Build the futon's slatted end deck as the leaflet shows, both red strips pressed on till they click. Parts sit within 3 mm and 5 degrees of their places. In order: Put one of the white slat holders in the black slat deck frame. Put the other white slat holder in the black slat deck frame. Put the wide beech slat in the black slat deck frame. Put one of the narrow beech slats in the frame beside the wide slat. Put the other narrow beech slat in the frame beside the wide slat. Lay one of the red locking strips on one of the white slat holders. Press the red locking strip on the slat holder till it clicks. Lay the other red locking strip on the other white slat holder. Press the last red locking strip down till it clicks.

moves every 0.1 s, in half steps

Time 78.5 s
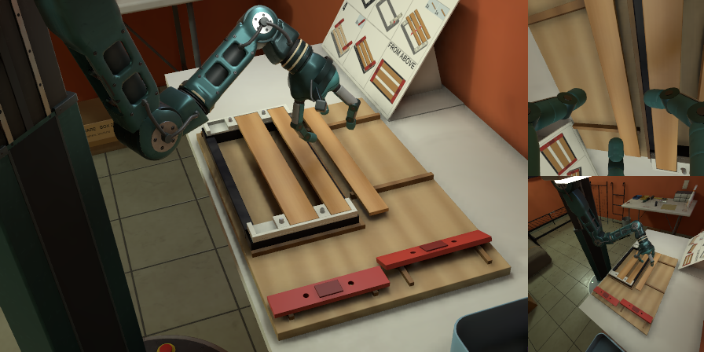C537 R520669517527594518413516547070t500455653i537521652m463521653e444637471

R531502508525546490500
R525502506523538491500
R519500507518530494500
R510498502511518497500
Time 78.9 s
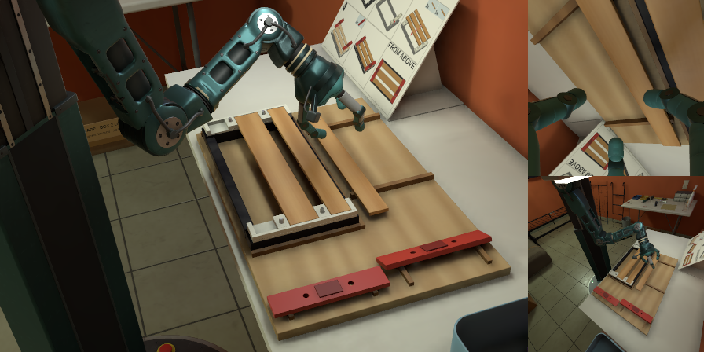C537 R526669519538590524429511570070t500455653i537521652m463521653e445637473

hold
R500500500500500500500
R500500500
R500502500
hold
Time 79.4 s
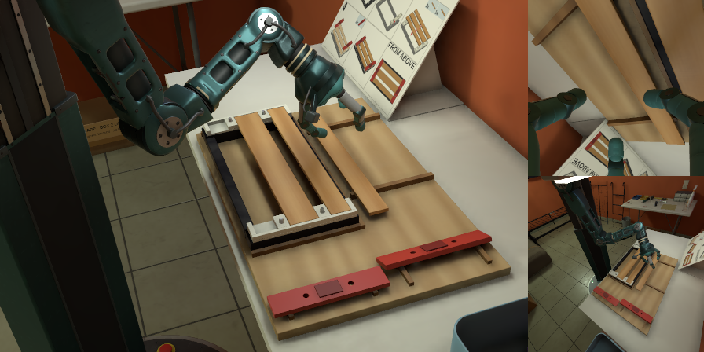C537 R526669519538589524430511570070t500455653i537521652m463521653e446637473

Re499488498
Re497476497
Re495470495
Re495468495
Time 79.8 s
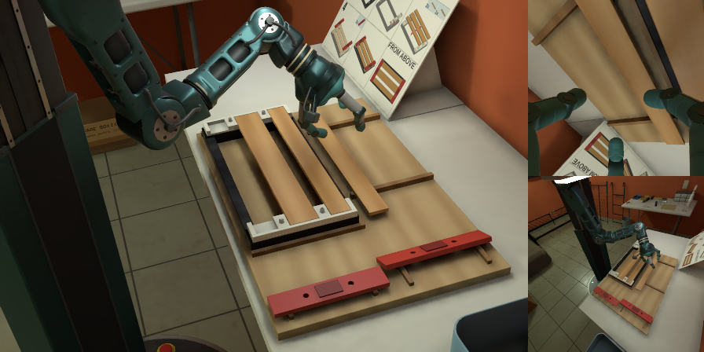C537 R526669519538589524430511570070t500455653i537521652m463521653e445633473

Re495466497
Re497468497
Re497474497
R500498500
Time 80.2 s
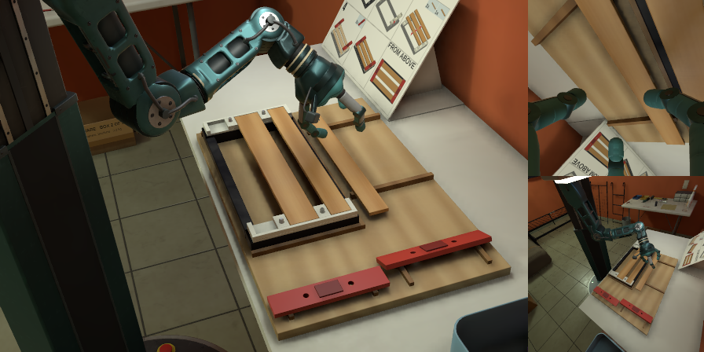C537 R526669519538589524430511570070t500455653i537521652m463521653e444626472

hold
hold
R504510501493500511500
R507522504486500523500
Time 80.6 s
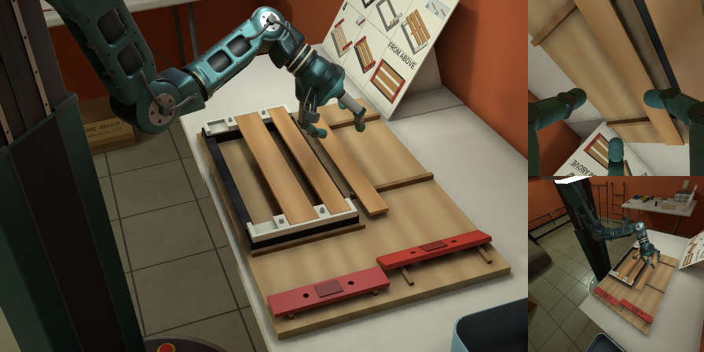C537 R526670519536591522429511570070t500455653i537521652m463521653e445625473

R513534505479500534500
R515542506475500541500
R515548506475500541500
R511548505479500534500
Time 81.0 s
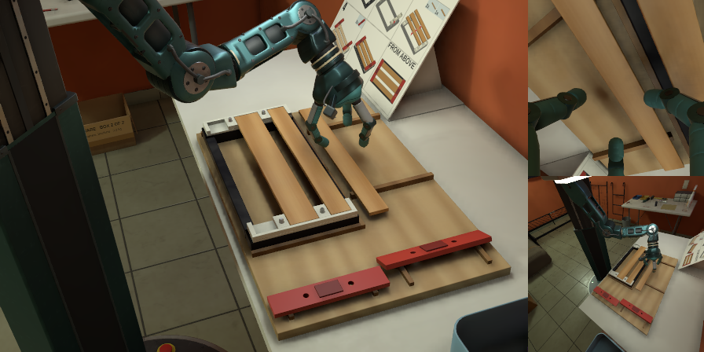C537 R528679520509599506427503569070t500455653i537521652m463521653e460617485

R504544501487500519500
R500536498494500507500
R504520499500500502500
R510506502
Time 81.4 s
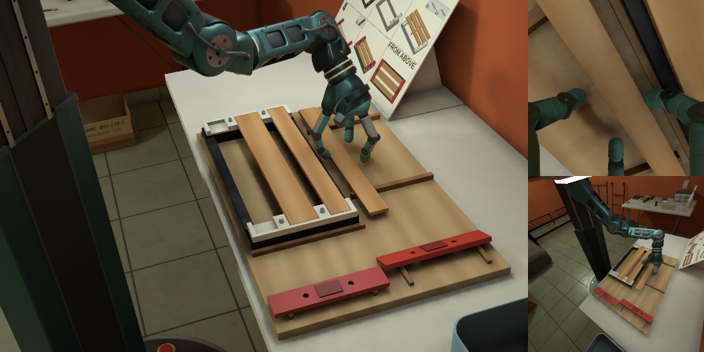C537 R529686520500600500427500569070t500455653i537521652m463521653e468611491

R508502502
R502504500
R498508500
R496512499
